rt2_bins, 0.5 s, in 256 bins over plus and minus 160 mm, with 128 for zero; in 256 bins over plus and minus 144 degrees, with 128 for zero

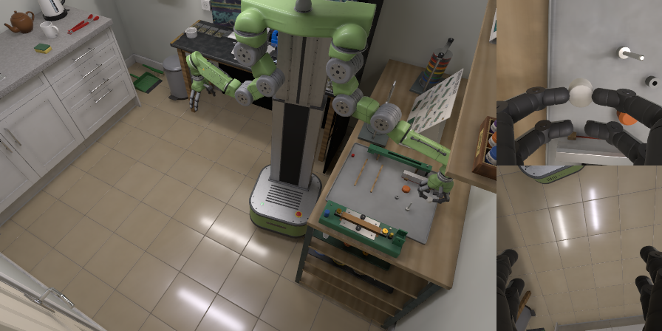R 21 -513 144, 0 0 -100, 95 -31 0, 126, tips 18 -74 147, 18 74 147, -18 74 147, -18 -74 147. L 246 696 80, 0 0 -100, -10 -99 0, 20, tips 19 19 131, 18 -17 131, -18 -13 130, -18 14 129. Base. Camera 1246 241 1341, -57 -24 -79, -34 94 -4

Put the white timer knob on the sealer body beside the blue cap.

0 128 128 128 128 128 128 0 128 128 128 128 128 128 128 128 128 128 128 128 128 128 133 128 128 128 245 128 128 128 128 128 128 128 128 128 128 128 128 128 128 128
